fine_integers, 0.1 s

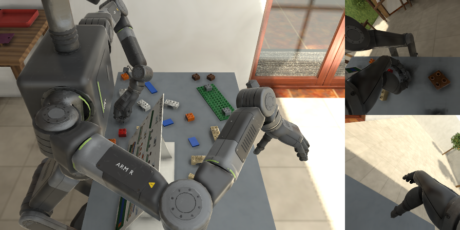R 567 -146 1047, 0 0 -100, 100 0 0, 96, tips 15 -12 123, 21 106 124, 4 106 125, -13 107 122, -28 104 102. L 60 280 781, 0 0 -100, 76 65 0, 26, tips 15 -28 123, 23 -69 125, 6 -69 124, -10 -41 57, -22 -41 52. Base. Camera 258 -676 1688, 1 73 -69, 100 -1 0
56672,-14631,104721,22172,22215,-14,9600,1495,-1203,12306,2111,10564,12424,395,10633,12532,-1254,10668,12163,-2815,10435,10223,5999,27988,78061,13188,28488,-37,2579,1547,-2811,12349,2311,-6875,12517,584,-6903,12429,-963,-4101,5706,-2151,-4071,5215,0,0,0

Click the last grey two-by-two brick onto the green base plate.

56666,-14605,104729,22183,22225,-22,9600,1492,-1200,12307,2113,10562,12425,393,10631,12533,-1256,10666,12164,-2816,10434,10224,6378,28159,80768,13050,28515,75,1089,1778,-5521,11422,2209,-5358,12101,539,-5585,11952,-1064,-4191,5632,-2118,-4075,5214,-14,7,1
